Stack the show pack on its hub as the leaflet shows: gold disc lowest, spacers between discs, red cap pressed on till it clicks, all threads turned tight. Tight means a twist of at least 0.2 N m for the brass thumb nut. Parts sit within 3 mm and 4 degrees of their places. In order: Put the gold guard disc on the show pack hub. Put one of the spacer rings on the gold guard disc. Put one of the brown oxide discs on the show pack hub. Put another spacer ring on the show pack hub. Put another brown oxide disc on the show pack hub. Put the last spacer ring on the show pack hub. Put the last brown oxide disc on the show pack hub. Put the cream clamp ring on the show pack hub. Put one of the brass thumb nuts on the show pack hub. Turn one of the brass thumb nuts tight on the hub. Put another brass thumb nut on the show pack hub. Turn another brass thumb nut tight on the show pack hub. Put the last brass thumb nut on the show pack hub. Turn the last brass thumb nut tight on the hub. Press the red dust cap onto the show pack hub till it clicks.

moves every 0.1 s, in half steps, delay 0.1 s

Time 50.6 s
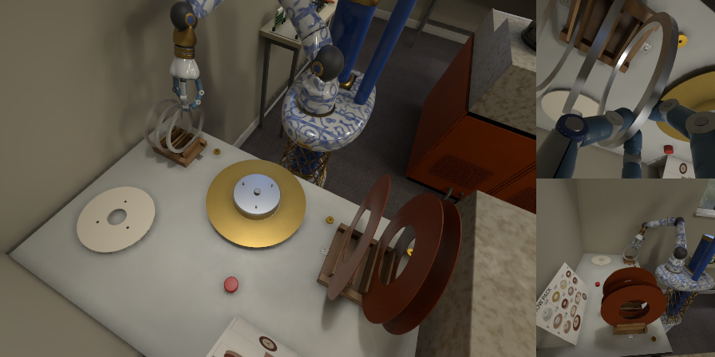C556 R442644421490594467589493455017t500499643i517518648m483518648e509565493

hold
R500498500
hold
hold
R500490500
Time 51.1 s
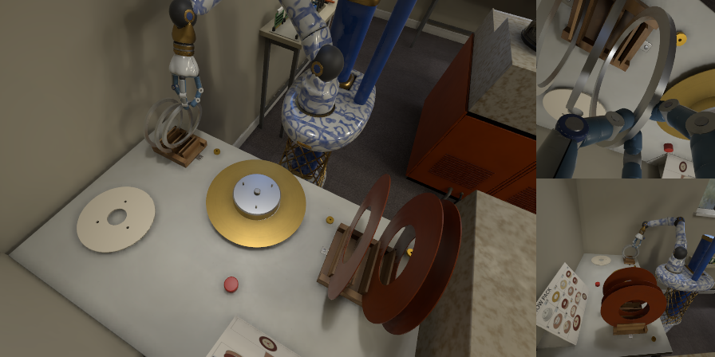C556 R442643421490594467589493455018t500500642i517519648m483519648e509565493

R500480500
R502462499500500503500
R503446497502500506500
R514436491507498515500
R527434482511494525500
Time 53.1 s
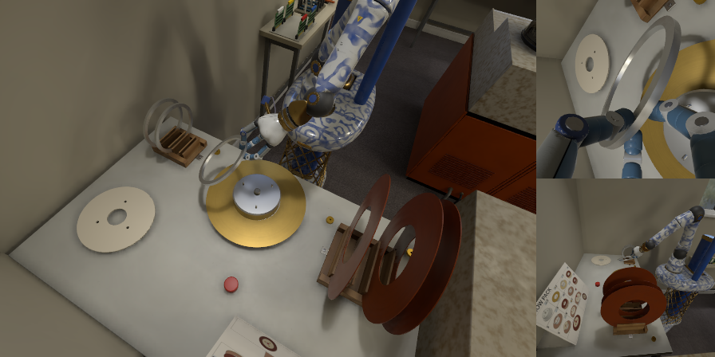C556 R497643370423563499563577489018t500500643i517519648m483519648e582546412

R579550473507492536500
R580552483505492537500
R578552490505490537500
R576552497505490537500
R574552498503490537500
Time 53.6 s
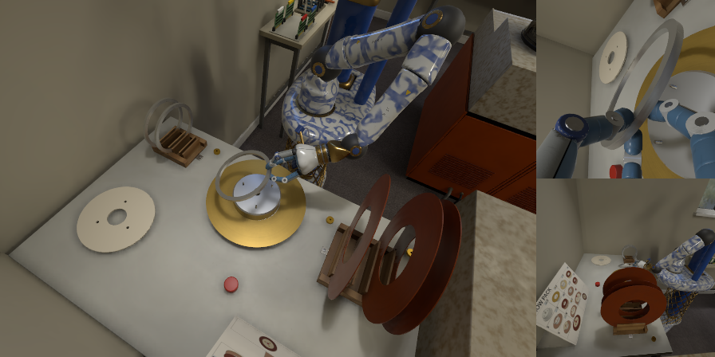C556 R517656364406533495534594498018t500500643i517519648m483519648e613573402

R564552498503492534500
R552550500503492529500
R524552501503496519500
R503550500501498510500
R493540498
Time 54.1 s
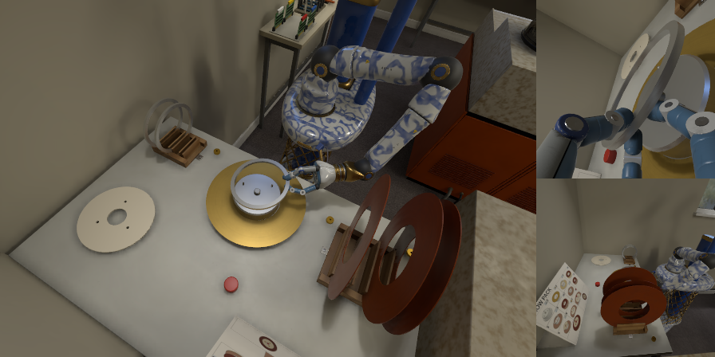C556 R530669364401509489509600501018t500500643i517519648m483519648e625597401

R497524500
R498510501
R498502501
hold
hold
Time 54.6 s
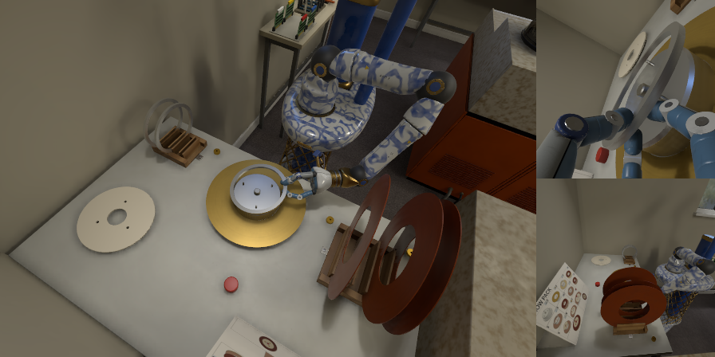C556 R529674364401509489509600501018t500499643i517519648m483519648e625600400

R507500496
R512504493
R508514494499500498500
R502522499499500496500
R500524500500500494500
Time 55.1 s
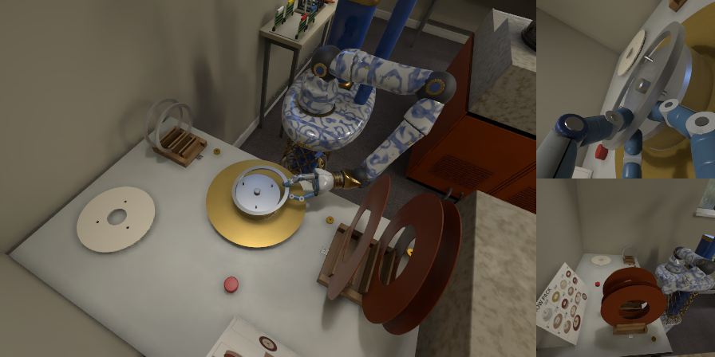C556 R531676363401510489510599501018t500499643i517519648m483519648e625601399

R500522500500500494500e500512497
R497520500501500492500e497504497
R497516500501500489500e493492495
R494514500501500483500e490478495
R494512500503500479500
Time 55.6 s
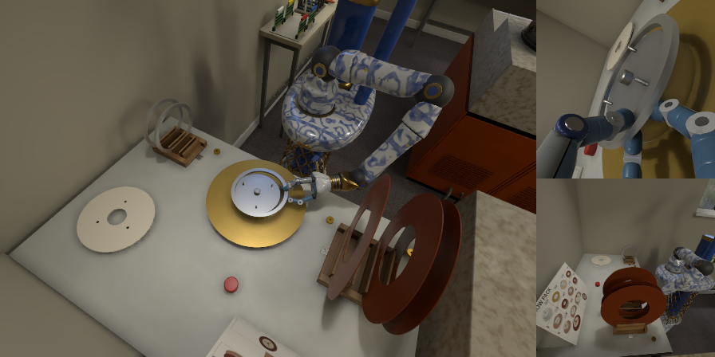C556 R531682363402518489518598502018t500500642i517519648m483519648e624601398

R493512501503500479500
R494510500502500480500
R494508500501500486500
R497504500501500489500
hold
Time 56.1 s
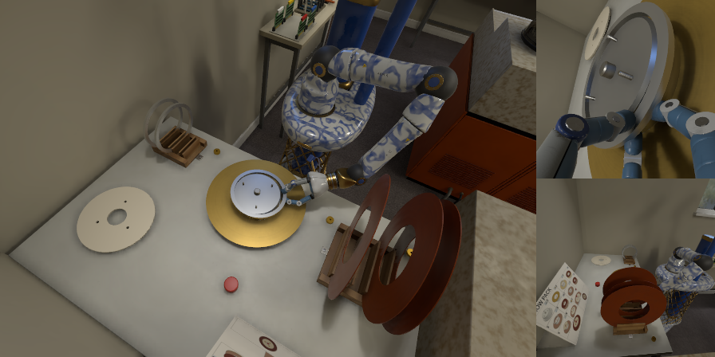C556 R529685362407534489534594504020t500502641i517520648m483520648e620594396

R500500500t500494503
Rt500490505
Rt500489505
Rt500485504i509507500m491507500
Rt500490499i507510500m493511500
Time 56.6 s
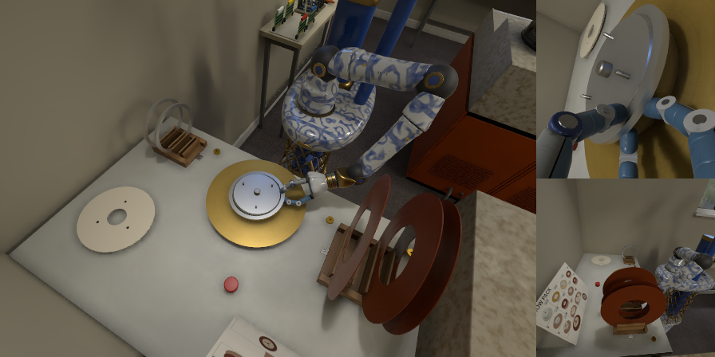C556 R529686362407536489536593504020t500490647i518514648m482513648e620594396

Rt500487501i506513500m494512500
Rt500484502i509505500m491504500
Rt500482502i508498499m492498499
Rt500482501i506494499m494495499
Rt500483500m497496499
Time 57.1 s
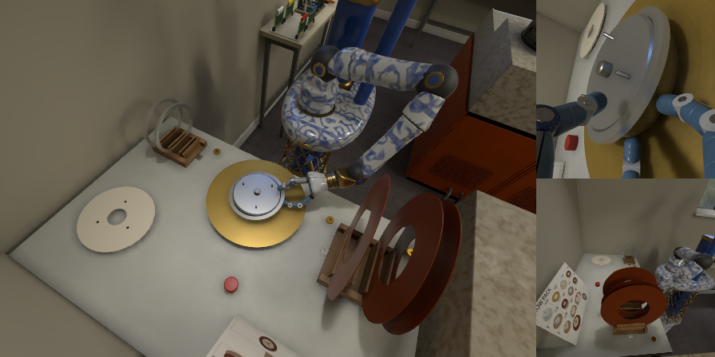C556 R529686362407536489535593504057t500466649i530523648m470522647e620594396

Rt500482499
Rt500483498i501499500m499499500
Rt500488498
hold
hold
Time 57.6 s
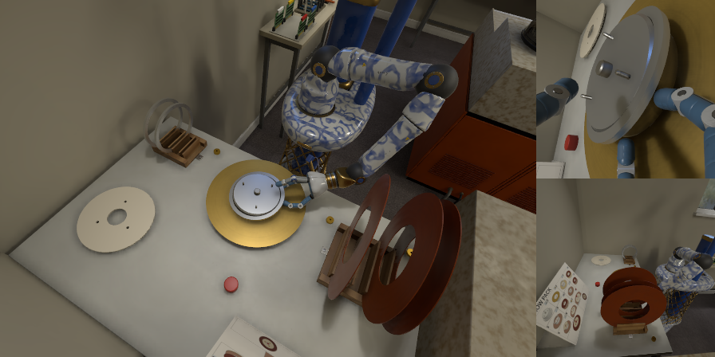C556 R529686362407536489535593504073t500442647i532519647m468519647e620594396

R500502500
R501506502
R503508500500500497500
R506508500
R504506502
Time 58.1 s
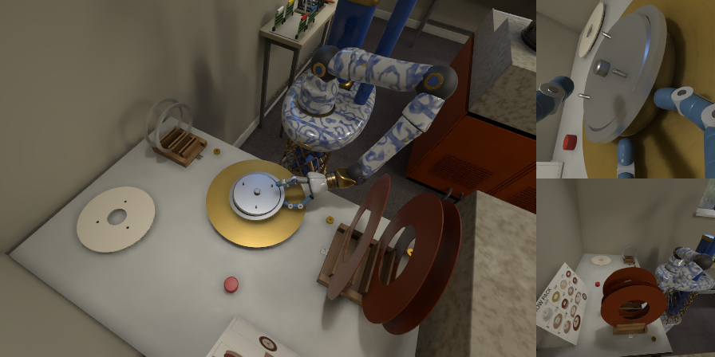C556 R530687362408537489537593504074t500440647i532519647m468519647e620594396

R504502502
R504498502
R503498503
R497496503
R494496502
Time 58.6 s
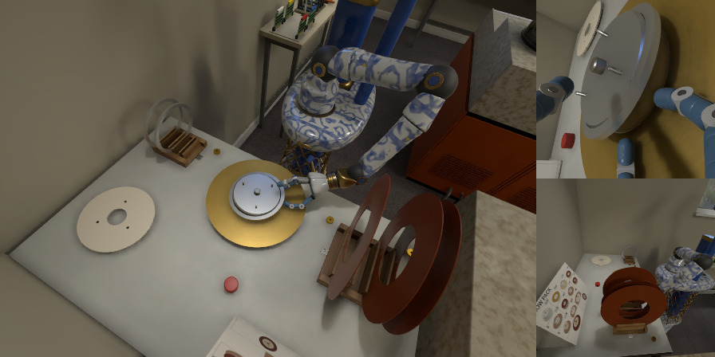C556 R530687363408537489537593504074t500440647i532519647m468519647e620594396

R496498501500500497500
R503500500500500494500
R513498502501500492500
R517492504501500489500
R510476502501500486500
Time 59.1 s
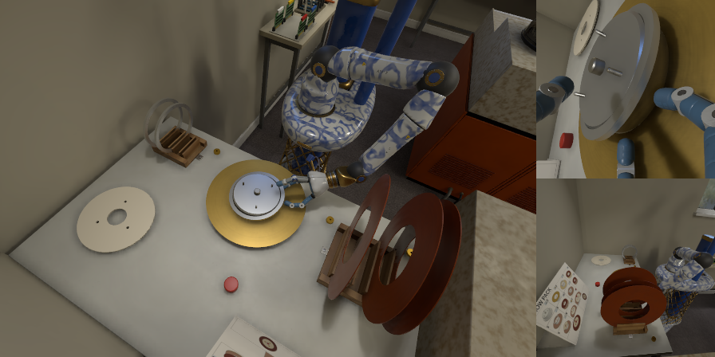C556 R532687364410541489541591505074t500440647i532519647m468519647e619589397

R496464501503500485500
R480468498501500483500
R472476495501500483500
R476492497501500486500
R483504499502500490500
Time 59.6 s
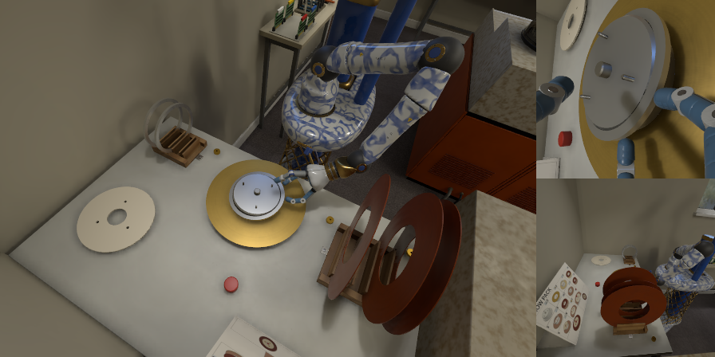C556 R529680363417554490554584506074t500440647i532519647m468519647e610575398

R489514499i500499500
R489520499i501499501
R489524499i502501502
R492522499498500501500i501502502
R492522499m500499500
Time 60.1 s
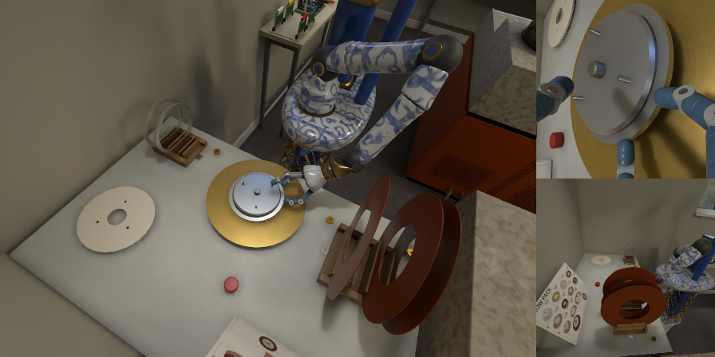C556 R528684363419557491557582507075t500440647i534519647m468520647e610578395

R496516498i498500501
R507498499i498499499
R513480502i499499499
R521462503500500503500
R532450504500500506500
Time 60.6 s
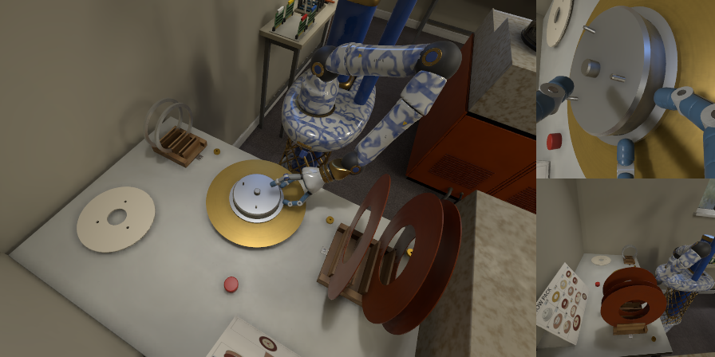C556 R529683363418557491556582506074t500440647i532519647m468519647e610576397

R541452505500500506500
R541462505500500506500
R529474504
R517484501500500503500
R508492501
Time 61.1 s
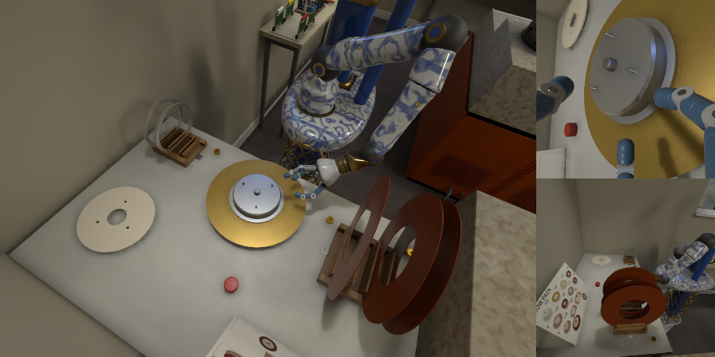C556 R538673364416554490553584506074t500440647i533519647m468519647e610567404

hold
hold
hold
R500494497499500498500t500508500i506504500m494504500
R501486492496500495500t500514500
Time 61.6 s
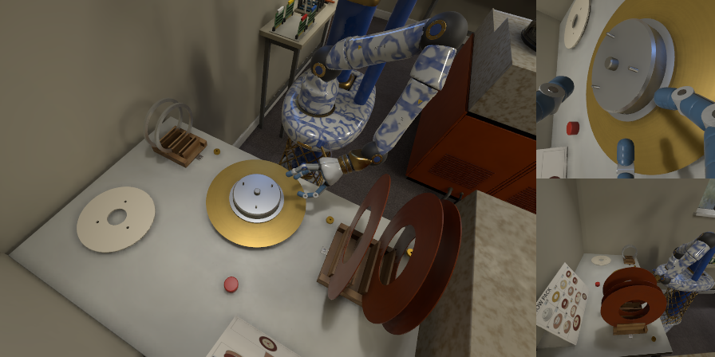C556 R539672364416553490553585506074t500441647i533519647m467519647e609567405

R501472486491500489500t500504500i502501499m498501500
R502458480487500482500t500504500i492495498m508495498
R504442473483500477500t500503500i502501500m498501500
R505430469480500473500t500505500i499499500m501499500e433422554
R510418465474502467500t500504500i506503501m494503501e417418570
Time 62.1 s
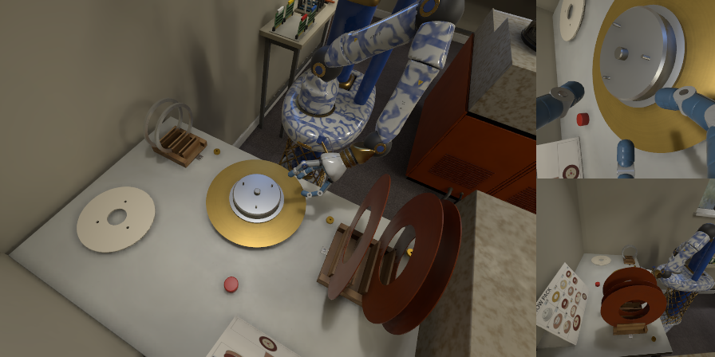C556 R540662359425564484565576497069t500452647i535520646m466520646e597551414

R513408463470502465500
R517404465470504465500
R525402468472506464500
R531402471474508467500
R538404473476510468500
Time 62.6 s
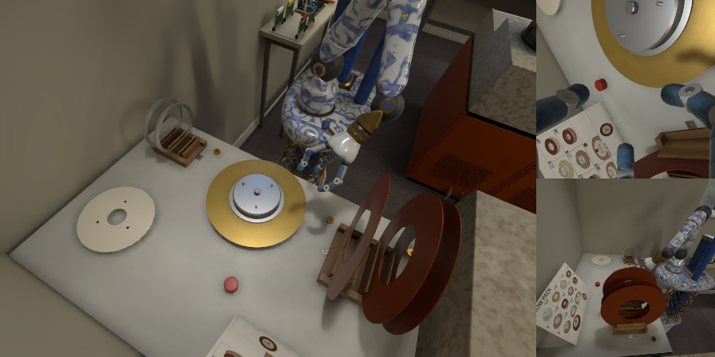C556 R546637349448579467586547478073t500455647i539522647m462522647e570535435

R546408477480512470500
R554412478484514472500
R563420476488516473500
R573430472491516474500
R576446470493516477500
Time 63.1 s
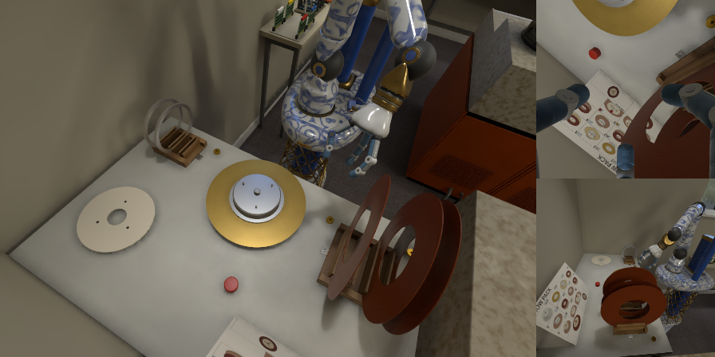C556 R560614343466585460590518461073t500455647i539522647m461522647e562533442

R575458471497514481500
R566470476498510486500
R551480480498506488500
R534486487498504491500
R521492490500504494500
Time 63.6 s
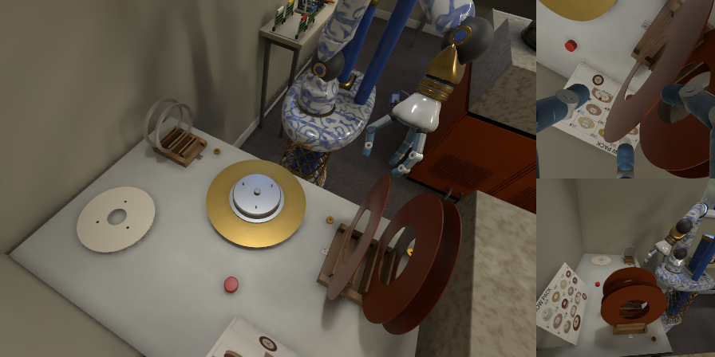C556 R578605337474588461588504452073t500455647i539522647m461522647e569534437

R510496497500502497500
hold
R498500501
hold
R499502498
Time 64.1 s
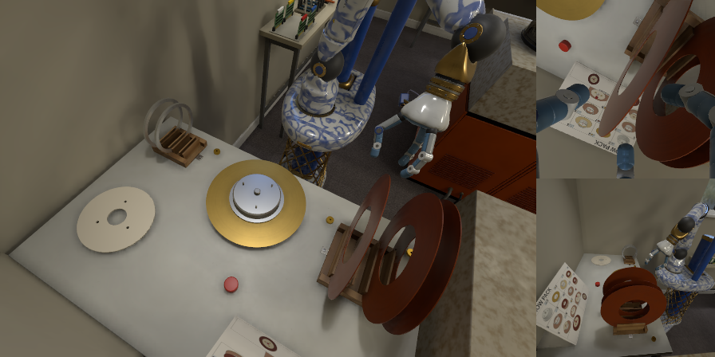C556 R580604336475589461587503451073t500455647i539522647m461522647e570535437

R497506497
R496512493
R494526487501500502500
R492540481501502502500
R488552473500502503500e536512472
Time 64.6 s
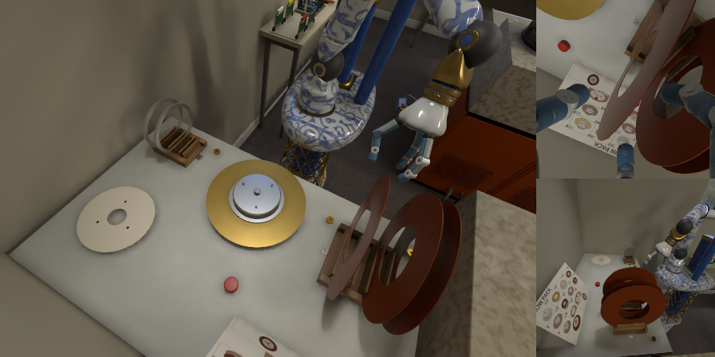C556 R579609334475589462587503451073t500455647i539522647m461522647e573536434

R486560470501502504500
R486562470501502504500
R485558473503502503500
R486550478503500503500
R486542480501500504500
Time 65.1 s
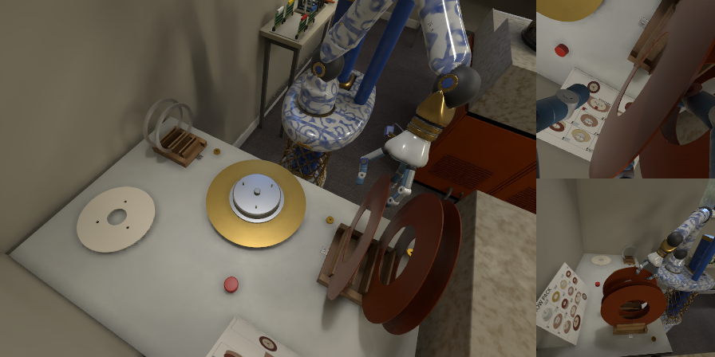C556 R575624326471589464586508449073t500455647i539522647m461522647e582540424

R491532486
R494520492
hold
hold
R500500500
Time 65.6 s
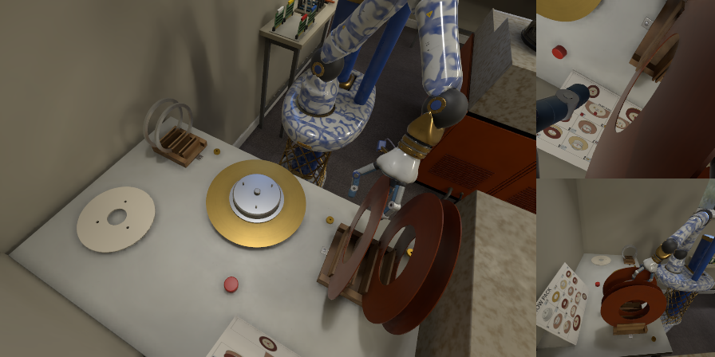C556 R573630324470588464586509449074t500455647i539523647m461523647e584542421

hold
Rt500511500i500499499
Rt500510503
Rt500517500
Rt500525492
Rt500528488
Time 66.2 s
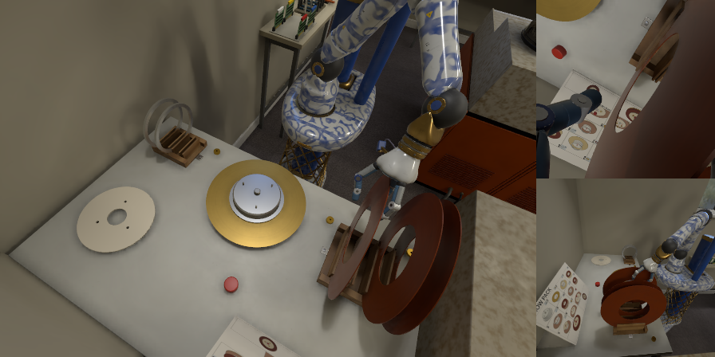C556 R573631324469588464586509449061t500475646i539523646m461523647e584542420

Rt500526485
Rt500520486
Rt500517488
Rt500515489
Rt500513491
